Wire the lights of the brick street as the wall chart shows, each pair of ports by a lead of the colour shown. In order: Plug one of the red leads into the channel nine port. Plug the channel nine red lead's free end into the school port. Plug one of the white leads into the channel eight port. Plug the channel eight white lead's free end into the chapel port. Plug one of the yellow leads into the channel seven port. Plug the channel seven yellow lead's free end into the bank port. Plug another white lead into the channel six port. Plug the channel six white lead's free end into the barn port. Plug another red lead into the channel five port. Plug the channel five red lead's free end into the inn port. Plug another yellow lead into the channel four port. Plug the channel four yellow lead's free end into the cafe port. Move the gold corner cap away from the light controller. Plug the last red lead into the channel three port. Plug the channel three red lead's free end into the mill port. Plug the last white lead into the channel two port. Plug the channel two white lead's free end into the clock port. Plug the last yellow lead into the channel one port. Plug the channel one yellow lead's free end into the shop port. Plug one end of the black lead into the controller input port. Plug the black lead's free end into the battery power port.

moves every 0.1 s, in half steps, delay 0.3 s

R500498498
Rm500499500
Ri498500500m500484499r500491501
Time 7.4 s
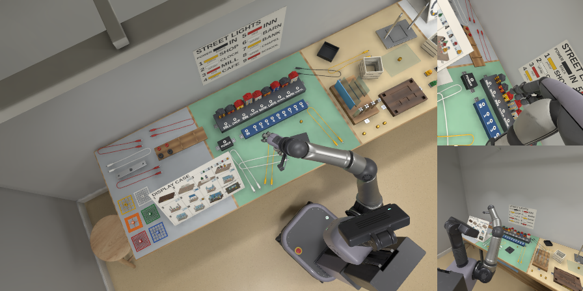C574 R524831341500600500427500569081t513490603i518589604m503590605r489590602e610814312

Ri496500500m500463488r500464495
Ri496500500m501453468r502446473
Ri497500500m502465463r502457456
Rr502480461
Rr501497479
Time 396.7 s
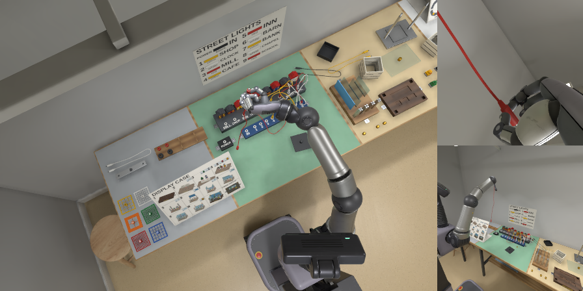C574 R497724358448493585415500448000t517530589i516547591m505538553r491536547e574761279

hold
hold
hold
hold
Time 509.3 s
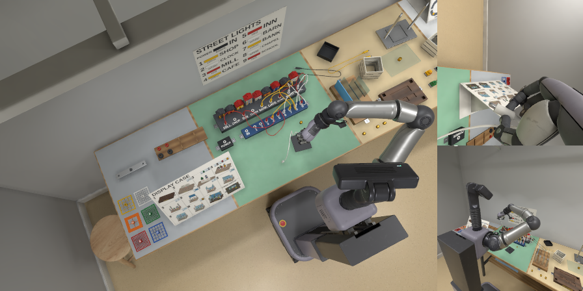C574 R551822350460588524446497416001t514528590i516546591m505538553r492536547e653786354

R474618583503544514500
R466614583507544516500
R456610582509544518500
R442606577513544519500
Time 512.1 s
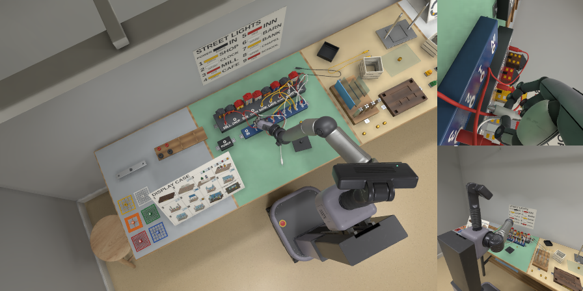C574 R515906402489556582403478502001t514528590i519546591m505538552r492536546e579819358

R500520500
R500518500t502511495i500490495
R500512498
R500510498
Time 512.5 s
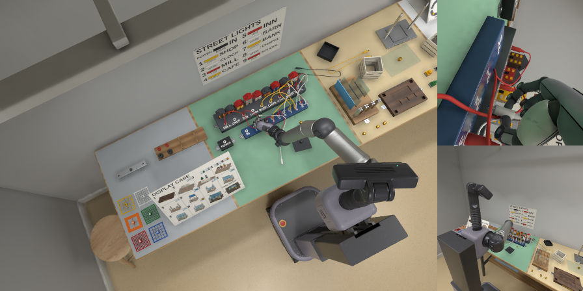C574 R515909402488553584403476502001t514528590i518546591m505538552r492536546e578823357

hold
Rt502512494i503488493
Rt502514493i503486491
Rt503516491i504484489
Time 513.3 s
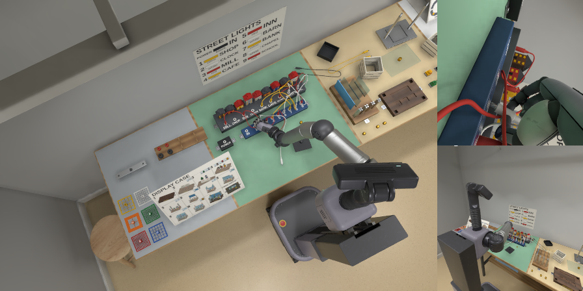C574 R515911402488552585403475502001t514529590i515547592m505538553r492536547e577827357

R500494496e508496506
R500490496498500500500e508490506
R502486498t504519488i505481486
R500486498t503515492i503484490m500500499r500500499
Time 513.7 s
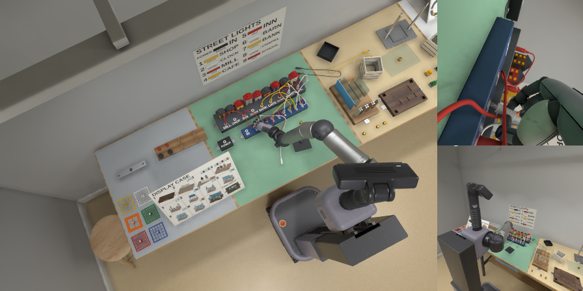C574 R515911402488552585403476502000t513530590i515547592m505538553r492536547e577827357

R500490498t502511495i502488494
R500494498t502510495i502489494
Rt502511495
Rm500500501
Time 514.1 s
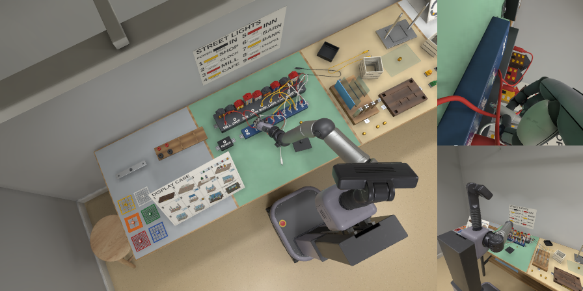C574 R515910402488553584403476502000t514529590i515546592m505538553r492536547e578825358

hold
R500498498
hold
hold
hold
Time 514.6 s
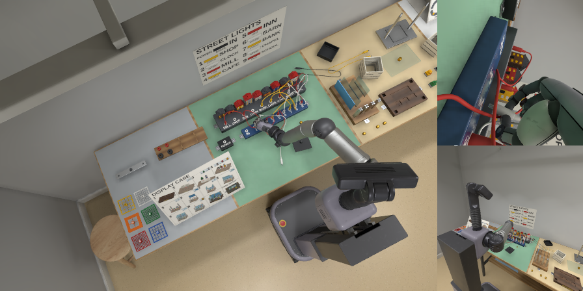C574 R515909402488553584403476502001t514529590i517547593m505538553r492536546e578824358

R502496498
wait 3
R502500496
R502504496502500500500
R502508496502500498500
R502510494504500498500
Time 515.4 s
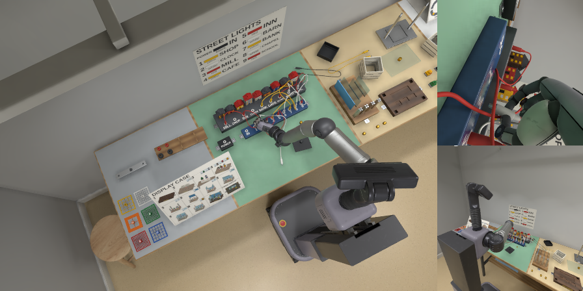C574 R515909402488553584403476502001t514529590i517547593m505538553r492536546e578824358

R502510496
R502510496502500498500
R502508498
R500506498
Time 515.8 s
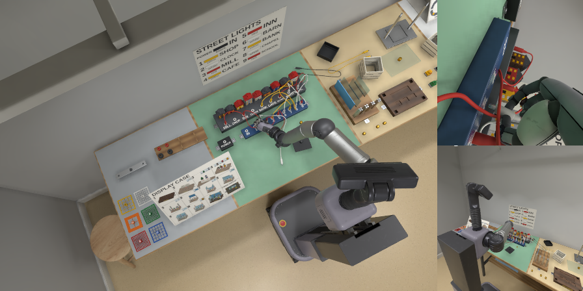C574 R516910401489552585403476502001t514529590i517547593m505538553r492536546e578825358

hold
Rt503513493i502486491r500500501
Rt503515492i502484489
Rt503517490i503482487
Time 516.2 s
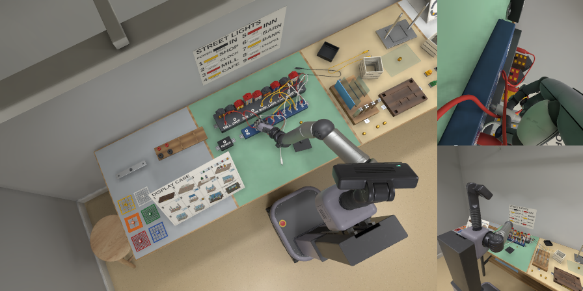C574 R516911401489551585403477502001t513529590i517547593m505538553r492536546e578826357

Rt504519489i504481486
Rt505521487i505480484
R502502498t505522486i505479483
R502504498
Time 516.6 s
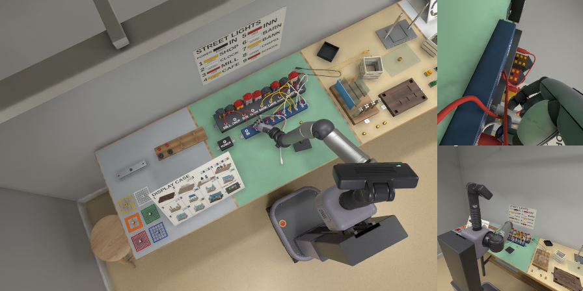C574 R516911401489551585403477502000t513529590i516546592m505538553r492536547e578826357

R502506496
R500506492
R501508488500500498500
R501510486e506510504
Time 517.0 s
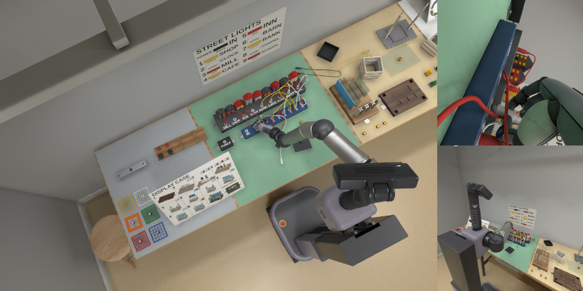C574 R516912401489551585403477501000t512530590i515546592m505538553r492536547e578827357

R501514488e510514506
R502518490498500500500e514524511
R504520492498500502500
R504520496
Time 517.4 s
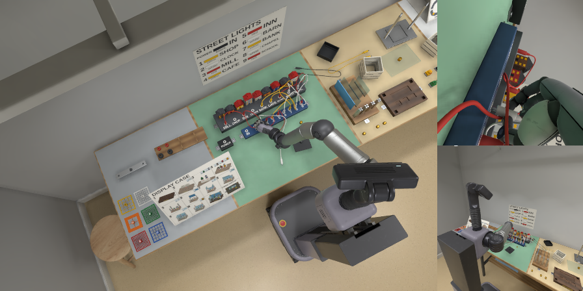C574 R516912400489551586403477502000t511530590i515547592m505538553r492536547e578827357

R504520498500500502500
R504522498500500502500
R506522498498500502500
R504516498498500502500
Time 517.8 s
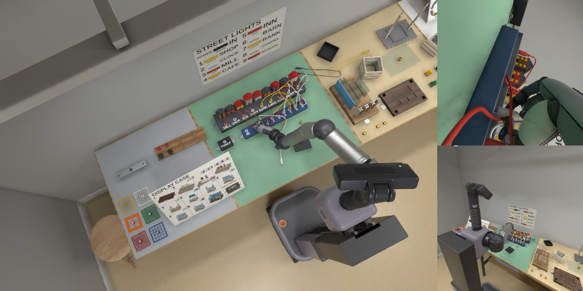C574 R516913400489551586403476502000t509531590i515546592m505538553r492536547e579829358

hold
R504516498
hold
R504516498
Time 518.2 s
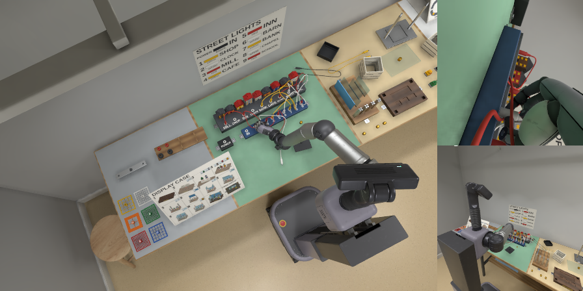C574 R516914400488550586404474502000t509531589i515546592m505538553r492536547e580831359

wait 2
R502508498500500498500
R502500496500500500500
R502496496
R502494498
R502494496
R502492496
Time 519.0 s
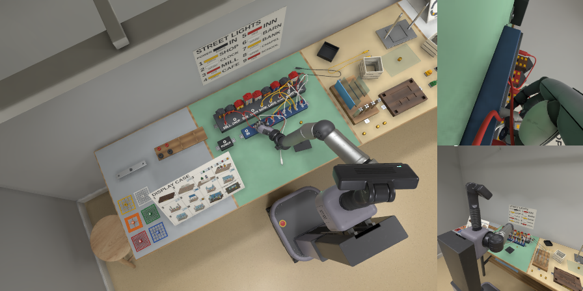C574 R516914400488550586404473502000t509531590i515546592m505538553r492536547e580831358

hold
hold
hold
R500496498t507519488i505481486m500500501
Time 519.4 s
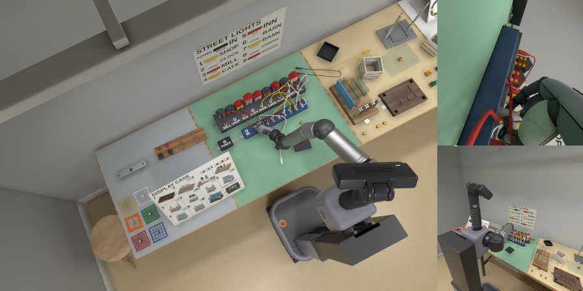C574 R516914400488550585404473502000t510530590i516546592m505538553r492536547e580830359

R500498498t505510494i502491493m500499504r500498503
Rt504498499i500504498m500500505r500498506
R500498496t504493501i499509499m500499508r500500506
R500492494t503493502i498510500r500499505
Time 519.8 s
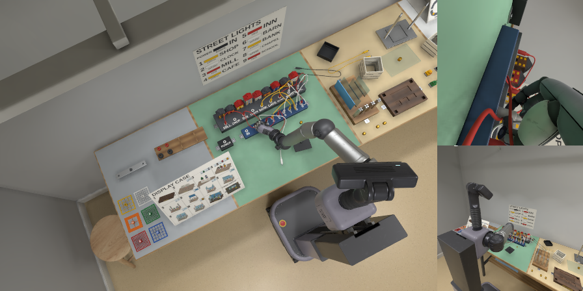C574 R516914400488550585404473502000t511530590i516546592m505538553r492536547e580830359

R500486490498500500500t502494501r500499503
R499474482494498500500t501498500i500502501r500499502
R499464472490498500500t500500499m500500501
R498448454484496501500i500499500
